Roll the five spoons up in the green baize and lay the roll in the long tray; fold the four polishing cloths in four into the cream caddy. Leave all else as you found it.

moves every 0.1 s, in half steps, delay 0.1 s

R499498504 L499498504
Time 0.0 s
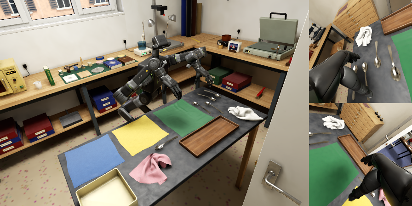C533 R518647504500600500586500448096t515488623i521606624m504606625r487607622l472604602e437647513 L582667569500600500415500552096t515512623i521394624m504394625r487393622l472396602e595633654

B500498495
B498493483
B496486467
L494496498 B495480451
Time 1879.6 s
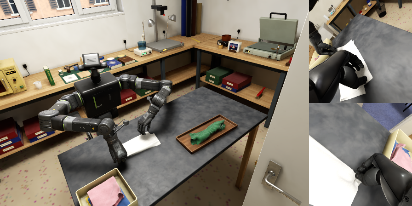C533 R442696425487594531556533424000t519544624i523554627m508549626r488547621l473549609e355635439 L471697478499600497588502547024t515473624i521433625m504434626r487434621l472431609e510664561

L497512501
L499506502
L499502502
hold
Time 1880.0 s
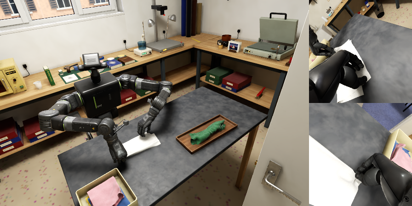C533 R442696426487594531556533424000t519544624i523554627m508549626r488547621l473549609e355635439 L471699478498600497589503546024t515473624i521433625m504434626r487434621l472431609e510665561

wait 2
L497498501
L497502501
L497504501
L497504501
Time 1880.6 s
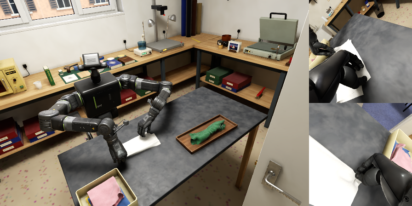C533 R442696426487594531556533424000t519544624i523554627m508549626r488547621l473549609e355635439 L471700478498600497589503546024t515473624i521433625m504434626r487434621l472431609e510665561

L497504501
hold
Lt500499500
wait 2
Lt500495500i500504500m500505500r500504500l500505500
hold
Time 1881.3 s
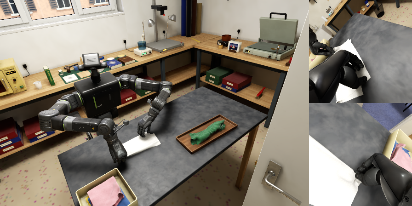C533 R442696426487594531556533424000t519544624i523554627m508549626r488547621l473549609e355635439 L471700478499600497589503546024t515473624i521433625m504434626r487434621l472431609e510665561

Lt500495500i500504500m500505500r500504500l500505500
Lt500499500i499500500m500501500r500505500l500504500
Lt501486496i499507498m500504498r500506500l500505500
Lt503474490i499513496m500507497
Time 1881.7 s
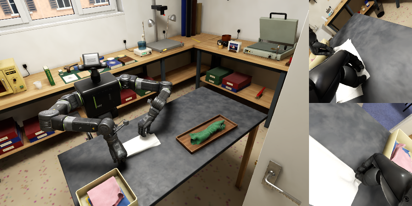C533 R442696426487594531556533424000t519544624i523554627m508549626r488547621l473549609e355635439 L471700478499600497589503546016t515469624i521437625m504439626r487439621l472438609e510665561

Lt504468486i500517494m500509496
L499502502t503479490i500512496r500502500l500502500
Lt502484493i500510497m500504499l500502500
Lt501490496i499507498m500502500r500502500l500502500
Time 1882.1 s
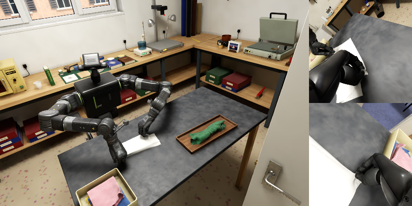C533 R442696426487594531556533424000t519544624i523554627m508549626r488547621l473549609e355635439 L470700477498600497589503546000t516456621i521443624m504445623r487444621l472442609e510666561

L499504502t501494499i499505499r500502500l500502500
Lt500498500i499504500m500501501r500503500l500502500
Lt500500501i500502500m500500501
Lt500501501r500502500l501502500
Lt500501500i500501500m500501500r500502500l501502500
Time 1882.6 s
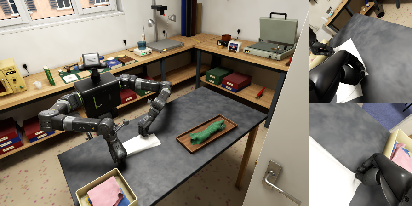C533 R442696426487594531556533424000t519544624i523554627m508549626r488547621l473549609e355635439 L470700477498600497589503546000t515458623i521444624m504445624r487447621l472445609e510666561

L499506502501500498500t500502500
Lt500503501i500500501m500500501
L501504503
Lt500502501
Lr500501500l500501500
hold
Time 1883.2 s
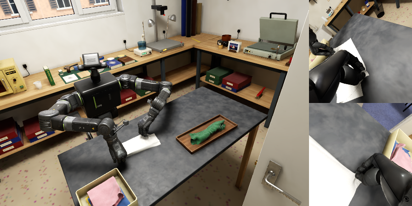C533 R442696426487594531556533424000t519544624i523554627m508549626r488547621l473549609e355635439 L470700477498600497589503546001t515461624i521444625m504446625r487449621l473447609e510665561

hold
Ll500501500
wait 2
Lt501494498i500503499m500502499
Lt502482493i499509496m500505497
L501504503t504472486i499515493m501508496
Lt504471485i499516493m501508496
hold
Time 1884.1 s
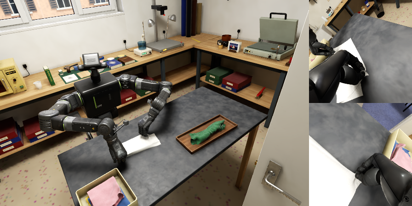C533 R442696426487594531556533424000t519544624i523554627m508549626r488547621l473549609e355635439 L470700477498600497589503546000t515458623i521445624m504447624r487450621l473448609e510665561

L499504502
Lt504472485r500501500
Li499517493l500501500
hold
Lt503471485m500508497
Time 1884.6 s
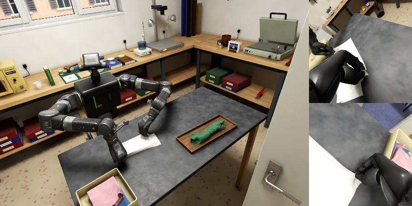C533 R442696426487594531556533424000t519544624i523554627m508549626r488547621l473549609e355635439 L471700477498600497589503546000t516457623i523445625m505448624r487450621l473448610e510665561

hold
Lr500501500
Li495517493m501508496l500501500
hold
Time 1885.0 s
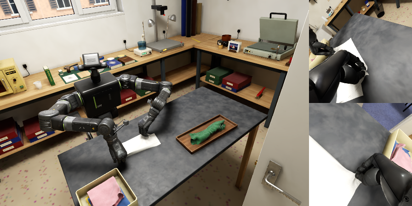C533 R442696426487594531556533424000t519544624i523554627m508549626r488547621l473549609e355635439 L471700477498600497589503546000t516456623i523446625m504449624r487451621l473449609e510665561

L499504502t503471484m501508496
Li500518491
hold
Li501519492
hold
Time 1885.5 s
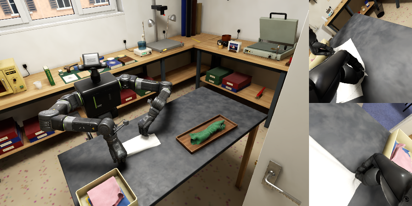C533 R442696426487594531556533424000t519544624i523554627m508549626r488547621l473549609e355635439 L471700477498600497589503546000t513456622i518445625m504449624r487451621l473450609e510665561

L499498502
Lm500509495r500501500
L499500502
L499498502l500501500
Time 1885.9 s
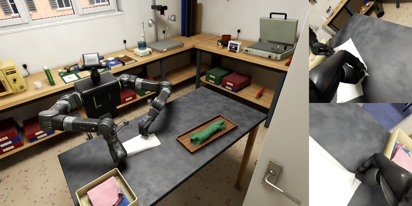C533 R442696426487594531556533424000t519544624i523554627m508549626r488547621l473549609e355635439 L471700477498600497589503546000t516456623i524447625m504448625r487452621l473450609e510665561

L499492502
L500486500500502500500
L502480501
L503478499500504500500
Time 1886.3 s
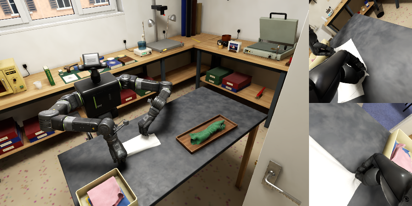C533 R442696426487594531556533424000t519544624i523554627m508549626r488547621l473549609e355635439 L471698477498600497589503545000t516455622i524447625m504448625r487452621l472451609e510665561

L505478498501504498500
L508480497501506498500
L512482496500508500500
L515486493500510500500
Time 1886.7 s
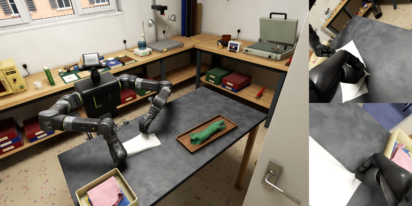C533 R442696426487594531556533424000t519544624i523554627m508549626r488547621l473549609e355635439 L472695477499600498591502542000t516455622i524447625m504448625r487452621l472451609e510663559

L518492492500512500500
L518496492500512500500
L515498493500510500500
L512500496500508500500
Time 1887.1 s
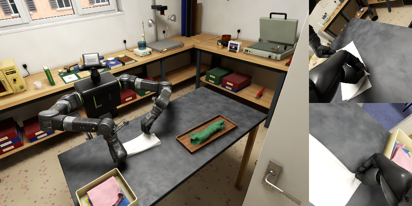C533 R442696425487594531556533424000t519544624i523554627m508549626r488547621l473549609e355635439 L476694475498600498594502534000t516455622i524447625m504448625r487452621l472451609e509663555

L508500497
L505500498
hold
hold
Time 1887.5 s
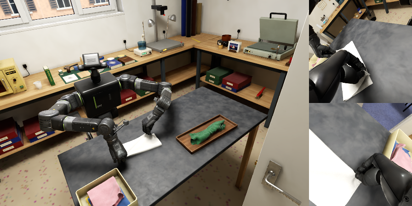C533 R442696426487594531556533424000t519544624i523554627m508549626r488547621l473549609e355635439 L478694474498600498595503532000t516455622i524447625m504448625r487452621l472451609e508663554

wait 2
L500500500500502500500
L501502498500504500500
L504504495500506500500
L505508491500506500500
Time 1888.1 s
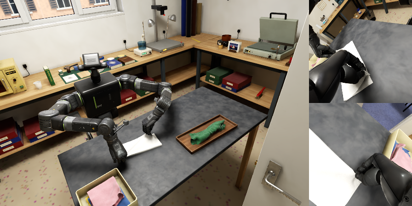C533 R442696426487594531556533424000t519544624i523554627m508549626r488547621l473549609e355635439 L478695473498600498595503531000t516455622i524447625m504448625r487452621l472451609e508663553

L506512489500506500500
L505514491
L504512495501504498500
L501512498
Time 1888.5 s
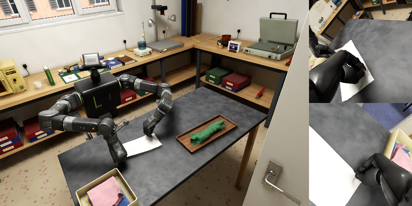C533 R442696425487594531556533424000t519544624i523554627m508549626r488547621l473549609e355635439 L479697472498600498596503528000t516455622i524447625m504448625r487452621l472451609e507664551

L499510497
hold
L500502500
hold
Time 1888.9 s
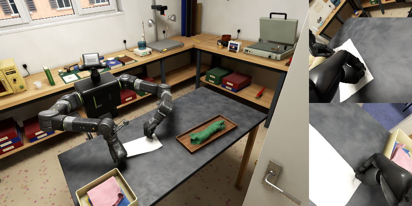C533 R442696426487594531556533424000t519544624i523554627m508549626r488547621l473549609e355635439 L480699471498600498596502527000t516455622i524447625m504448625r487452621l472451609e506665550

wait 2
Rm497489494 Lt504472485i496517492
Rt499521489i496484493m497495496r499505501l498505501 Lt502482491i497510495m501503497r500495501l499495500
Rt497499498i498501498m497507499r500511500l498510501 Lt500502499i498497499m500493500r500488501l498487501
Rt496483501i499513500m497517500r500523502l499517501 Lt500517502i499488500m500486501r500484501l499483500
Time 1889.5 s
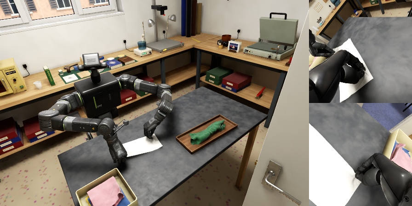C533 R442696425487594531556533424000t518544624i522555627m506549625r487549622l472551610e355635439 L480699471499600498596502527000t515455622i522446625m504447625r487450622l472449609e506665550

Rt497479501i500516499m499519500r500518501l501518500 Lt500521502i498487500m500485501r501489499l500487500
Rt497479501i499514498m499518500r500511499l501512499 Lt500519502i499488500r500491499l501493499
Rt499491500i499505499m499507500 Lt500508501i500495500m500496500r500494500l501495499
Rt500499500m500502500 Lt500501500i500499500
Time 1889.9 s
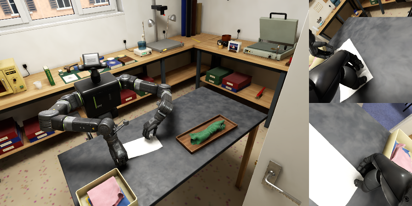C533 R442696425487594531556533424030t515524624i521570625m504569625r487568622l472570610e355635439 L480699471499600498596502527027t515474624i521432625m504432625r488435621l472433609e506665550

Rr500501500 Li500501500r500498500
Ri500499500m500499500
hold
Lt500499500m500501500r500501500l500501500
Lt500493499i500502500m500502499r500505500l500505500
R499494502 L497496501t501488497i500505499m500504499
R499492502499500497500 L497492501t501486497i500507499
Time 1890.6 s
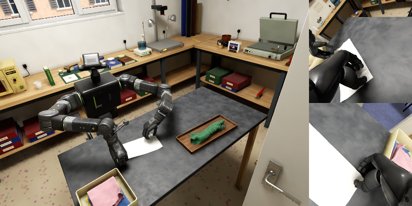C533 R442696425487594531556533424029t515525624i521569625m504569625r487569621l472570609e355635439 L480699471499600498596502527022t515471624i521433625m504433625r487435621l472433609e506665550

R500486500 L497486501t500505501i500499500m500499500r500496500l501496500
R501482498497500497500 L499482504498498499500i500496501m500497501
R501476496495498496500 L499476504498496499500e503484503
R501472498493496495500 L499470504499494502500
